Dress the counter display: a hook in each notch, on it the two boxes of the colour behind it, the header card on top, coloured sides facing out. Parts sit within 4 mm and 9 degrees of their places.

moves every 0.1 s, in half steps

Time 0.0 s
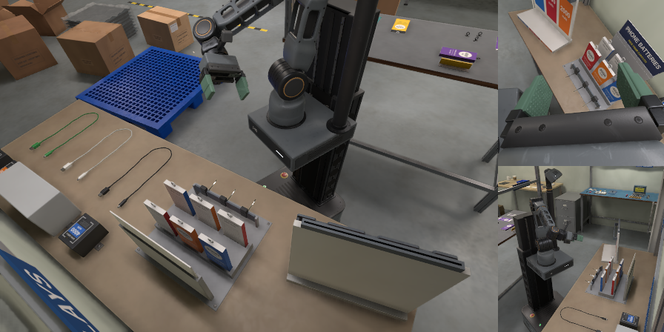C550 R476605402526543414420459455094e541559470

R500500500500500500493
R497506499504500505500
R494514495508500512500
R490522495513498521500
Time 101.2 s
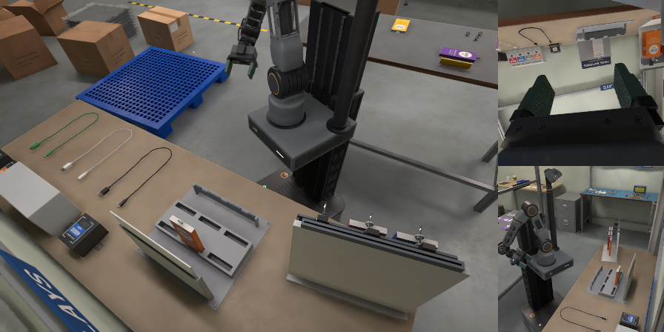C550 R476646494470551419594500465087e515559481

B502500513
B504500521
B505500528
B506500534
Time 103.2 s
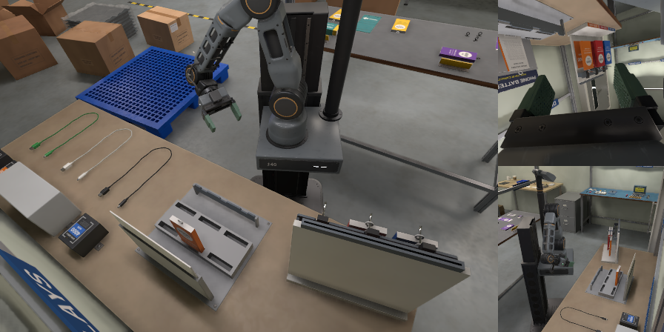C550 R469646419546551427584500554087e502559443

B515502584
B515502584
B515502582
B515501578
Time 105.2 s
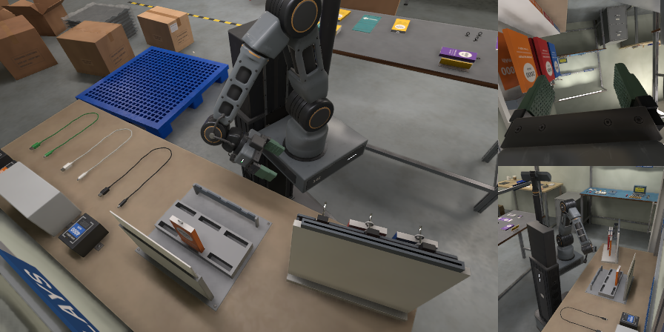C550 R507646375582551473531500595087e518559414

E493500
E476498
E449496
E419494
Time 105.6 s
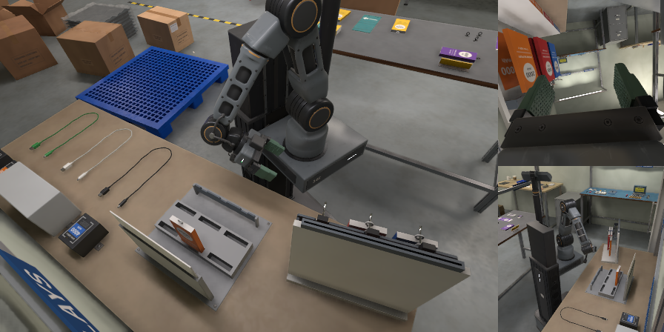C550 R507646375582551473531500595087e518559414

E390493
E365491
E346490
E335489
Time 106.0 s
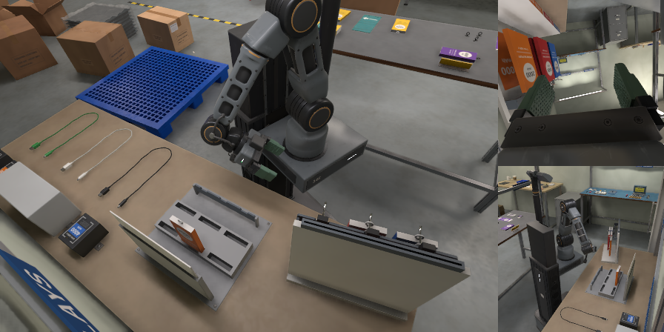C550 R507646375582551473531500595087e518559414

E330489
E332489
E341489
E356490
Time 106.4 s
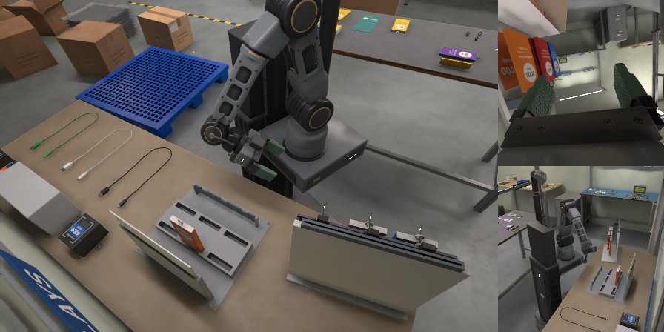C550 R507646375582551473531500595087e518559414

E379492
E407494
E439496
hold
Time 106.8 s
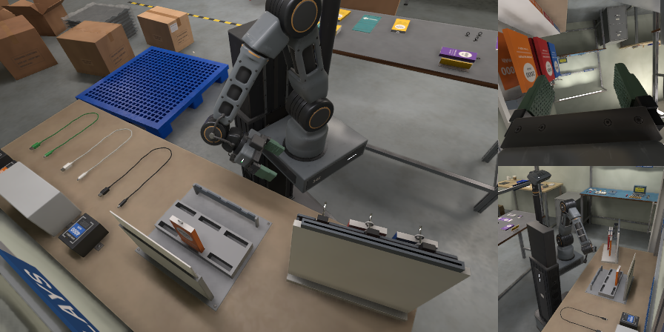C550 R507646375582551473531500595087e518559414

hold
hold
hold
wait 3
R493500495498510501500
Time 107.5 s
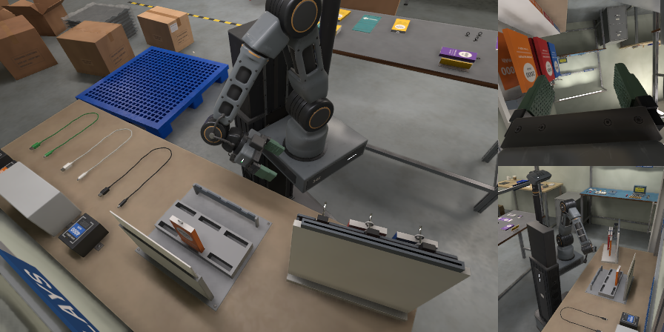C550 R507646375582551473531500595087e518559414

R487500489496520505500
R480502486494528506500
R474502483492534507500
R470502480493538508500
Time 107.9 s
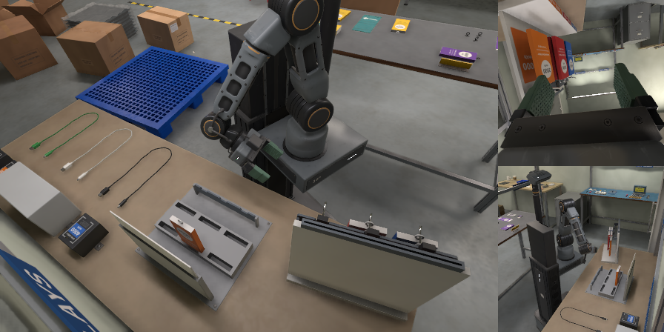C550 R503647372573553456548506587087e520559416

R469502478495540507500
R468502479495538507500
R466502480494538506500
R466500480496538505500
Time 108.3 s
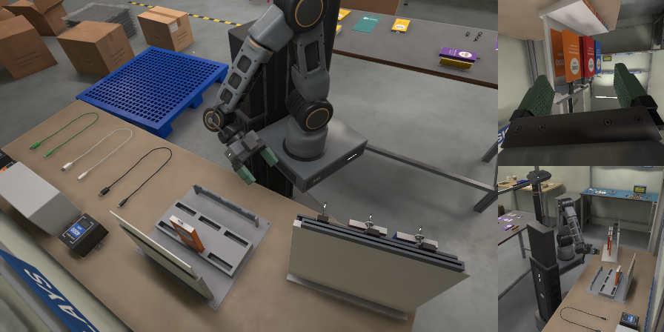C550 R495647368555554436570512570087e523558418

R465500479496540505500
R462502478496540505500
R460502479498540504500
R459502480499538503500
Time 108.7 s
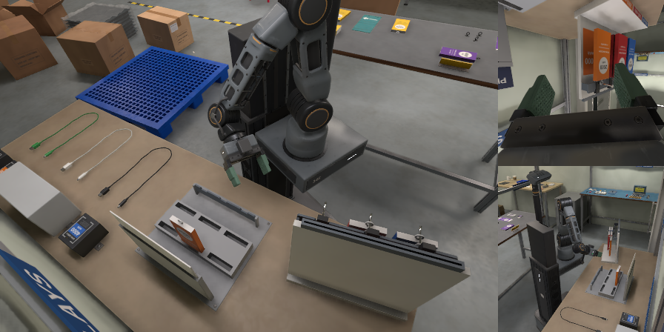C550 R487647363532553421587516546087e525558419

R456502479499538503500
R456502479499538503500
R455500477498540501500
R453500478500540500500
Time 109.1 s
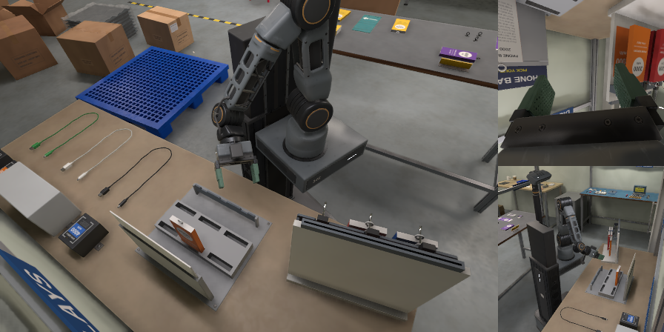C550 R478647359508552415597517519087e527557419

R450502478501540497500
R450502478501540497500
R449502479500540496500
R449502479500538493500
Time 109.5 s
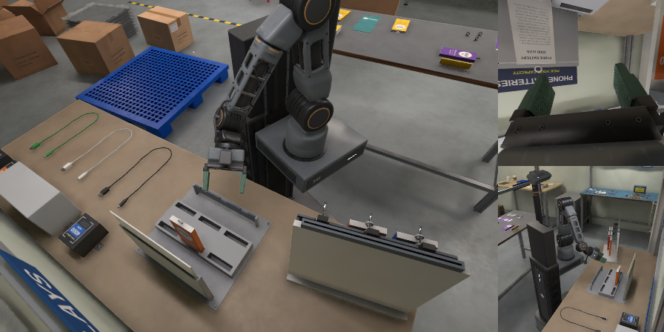C550 R467648354484552416599514491087e526558418

R449502479500538493500
R449502479502538492500
R451502479501538490500
R451502479500538488500
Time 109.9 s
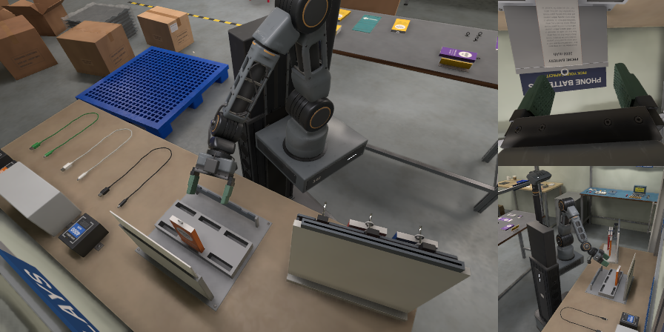C550 R458648351468554422594509467087e523558415

R452502481499536489500
R462502485500530491500
R472502488500522493500
R485500495500512496500
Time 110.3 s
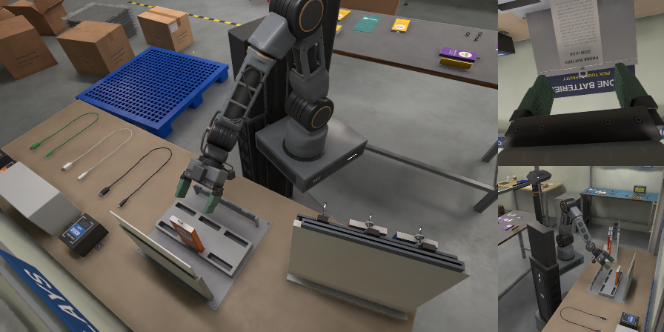C550 R448649347454557432583501444087e521559412

hold
R500498500
hold
hold
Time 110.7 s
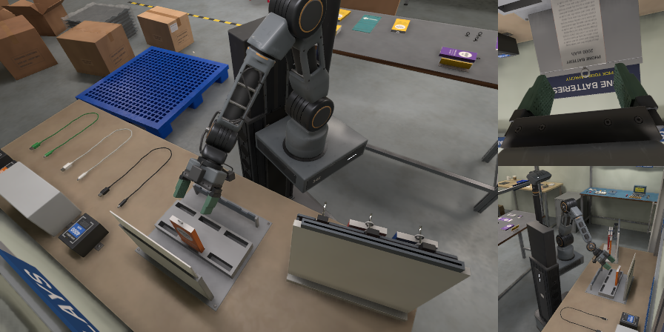C550 R448648346453557433582500443087e520559412

hold
R495508491
R490516483
R483524470
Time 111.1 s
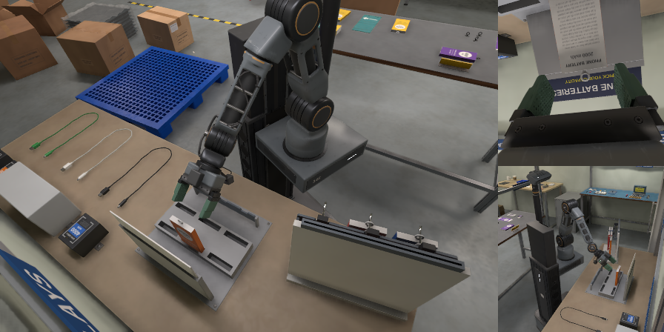C550 R446651344453557433582500443087e518560410

R479526464
R477522465
R480516470
R484510477
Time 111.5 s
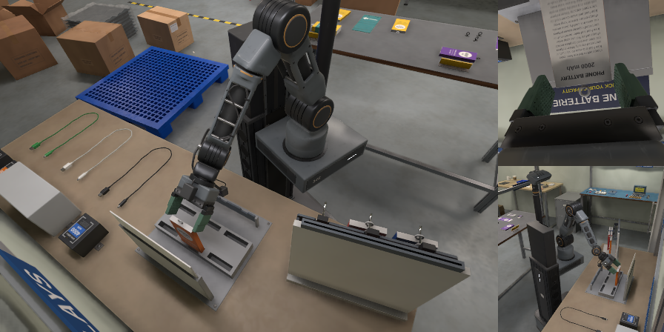C550 R442655337453557433582500443087e511563404

R486508480
R491504489
hold
hold
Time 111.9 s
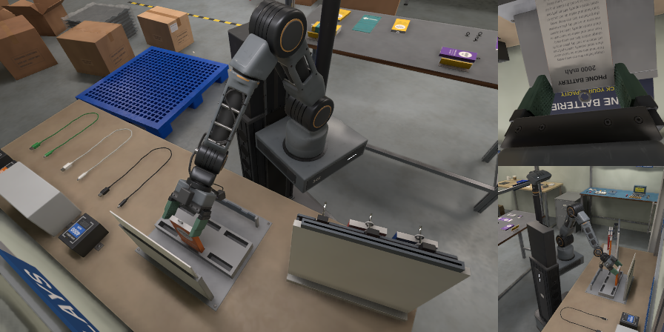C550 R440656335453557433582500443087e509564402

R500500500500500500497
R500500500500500500496
hold
hold
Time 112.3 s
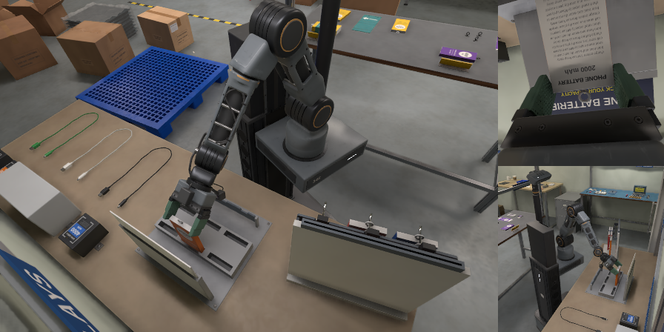C550 R440656335453557433582500443083e509564402

R500500500500500500497
hold
R500500500500500500497
hold
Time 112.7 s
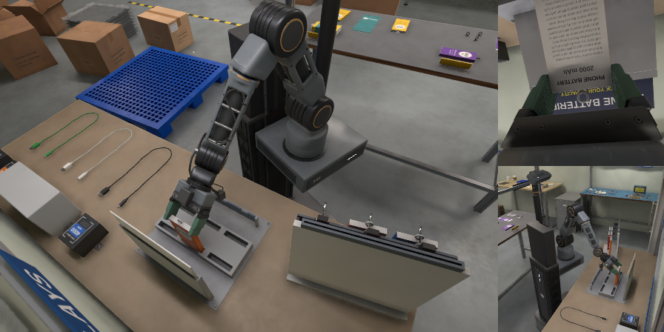C550 R440656335453557433582500443078e509564402

R500498500
R500486500
R500470500
R500454500
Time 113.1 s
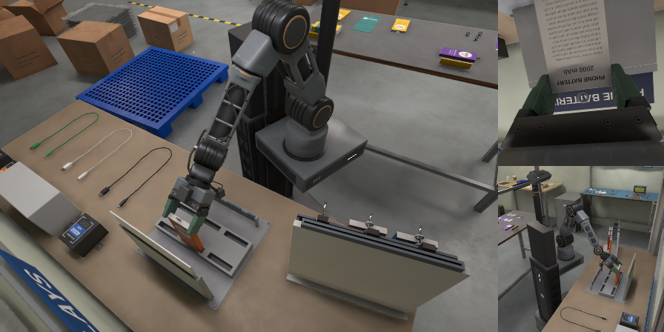C550 R440653335453557433582500443078e511563403

R505446504500498500500
R516456521500492500500
R528474541500488500500
R541490560500484500500
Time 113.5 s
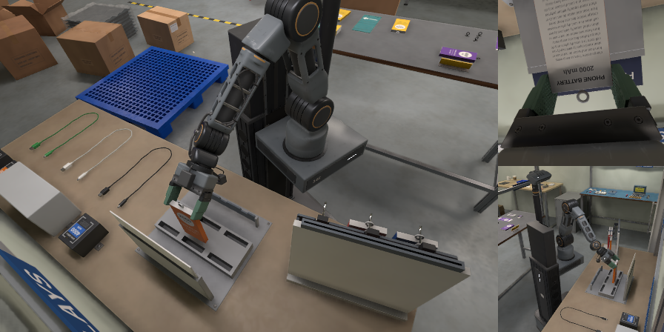C550 R444644341457557430585500448078e518560410

R549496569500480500500
R553498573500478500500
R551502572499478498500
R543512559499482498500
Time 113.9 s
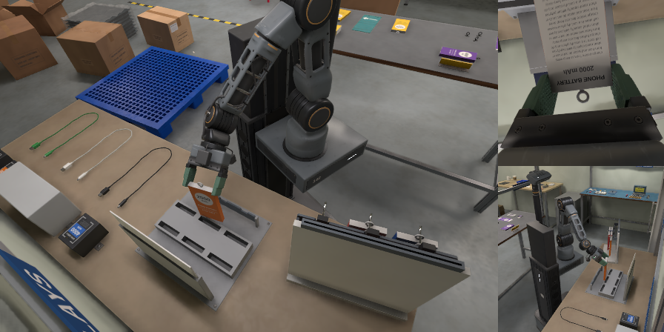C550 R455644356468558425592500461078e527557418

R531520542500486500500
R518528524
R505530509
R500522500
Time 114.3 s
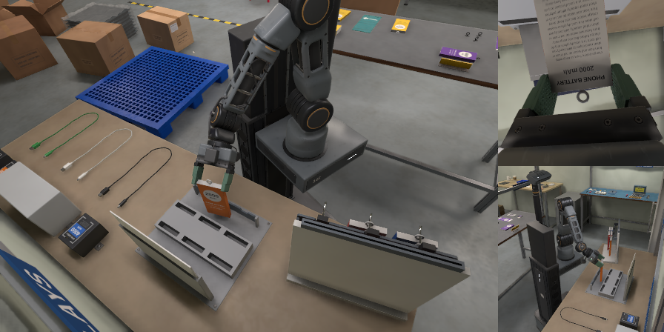C550 R458650360472558423594500466078e526558418

hold
hold
hold
R500510500
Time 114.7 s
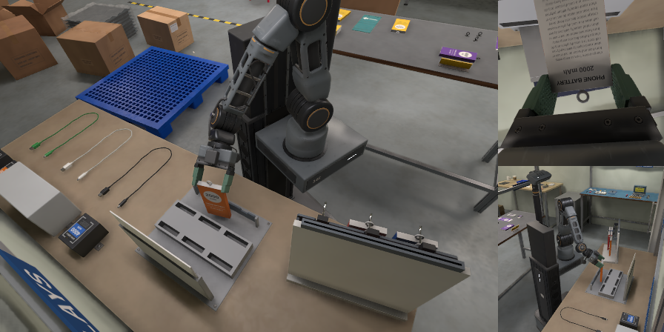C550 R458651360472558423594500466078e524558418

R500520500499500498500
R502524499501500497500
R500520500
R503516501
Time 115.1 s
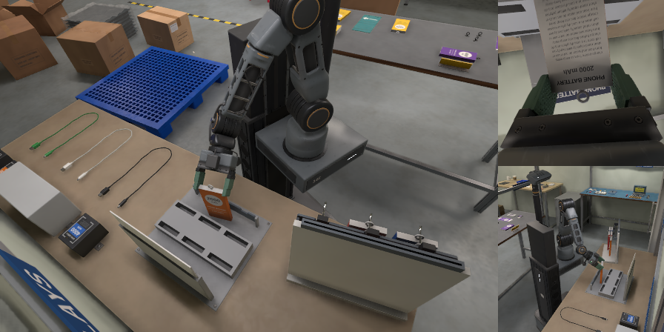C550 R458655360473558424594499466078e520559416

R501510502
R500506500
hold
hold
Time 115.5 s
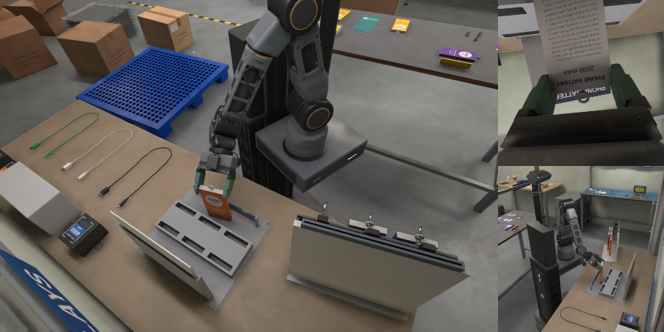C550 R458656360472558423594500466078e519559416

hold
R500504500500500500508
hold
hold
hold
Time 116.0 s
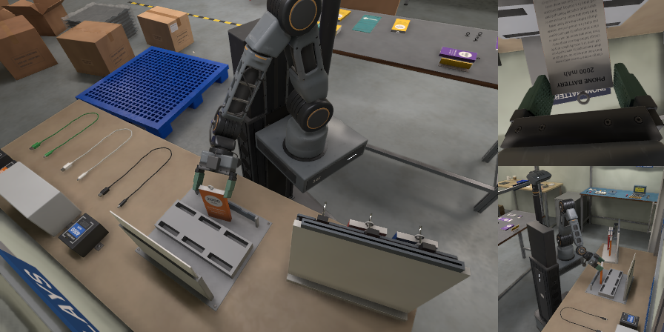C550 R458657360472558423594500466086e519559416

R503498501
R502488503
R503474505
R501458506
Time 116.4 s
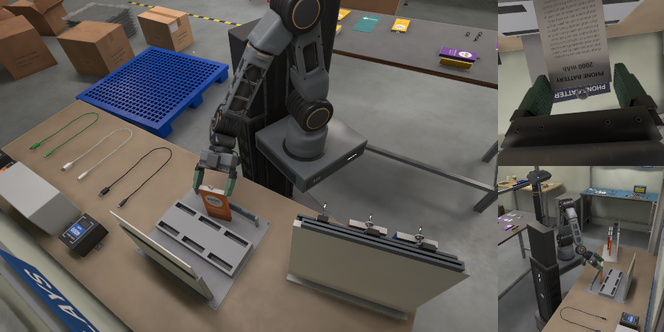C550 R459655361472558423594500466086e522558417

R501446506501502497500
R499438503500512496500
R497436499498528492500
R495448496492546486500
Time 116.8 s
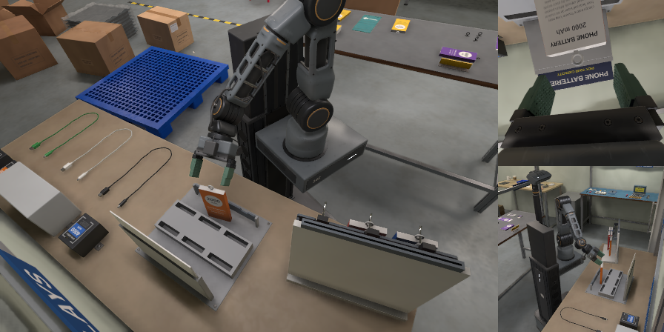C550 R459641362467558426590497457086e535557422

R494460494487560482500
R494470494484566477500
R495476496482564473500
R494482497482562473500
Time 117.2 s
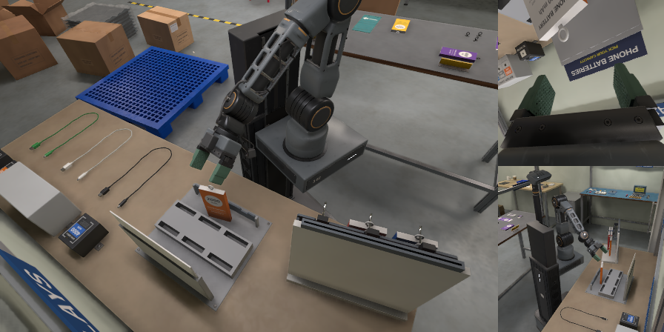C550 R458634360445558440560477423086e544558428

R494488497484560472500
R495492496483560470500
R495496496482560469500
R495502496484562468500
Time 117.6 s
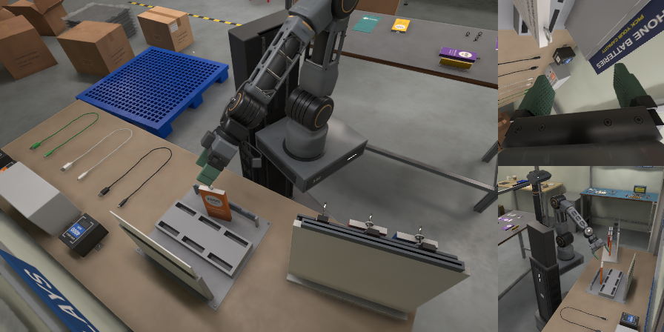C550 R457632360436564458515457411086e543558429

R495508496486564467500
R497516495489564465500
R497522495492566466500
R497526495495566466500
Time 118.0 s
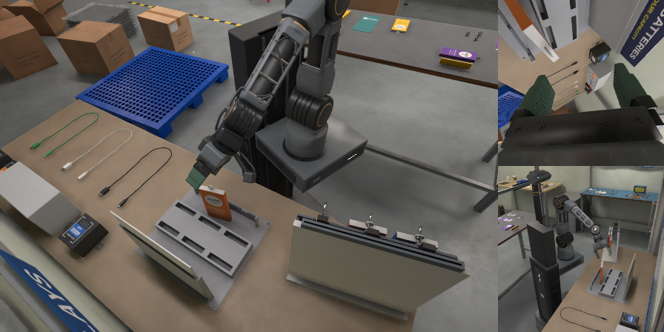C550 R456635359439576479468451419086e536557423

R498526497496566468500
R498526497498568469500
R498526497499568470500
R500526496502568471500
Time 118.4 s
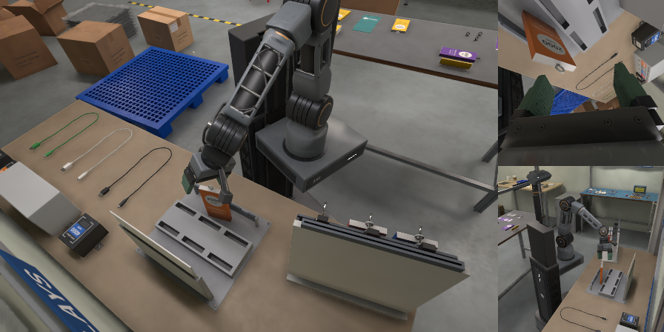C550 R456641358457590507419465454086e527558412

R502526499505568472500
R502526499506568471500
R503526501506568471500
R503524501509566472500
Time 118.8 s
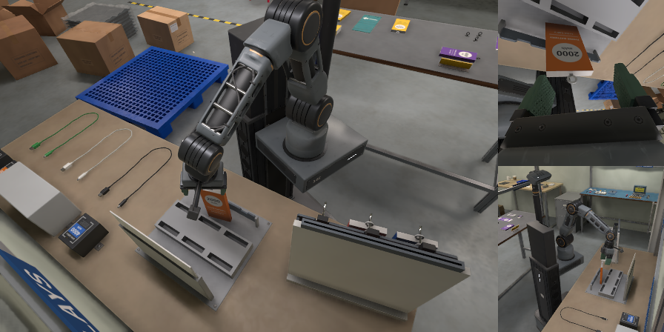C550 R456646357482596523402483494086e516562401

R505520501510560473500
R503514501510544481500
R501508502506526487500
R501504502503512494500
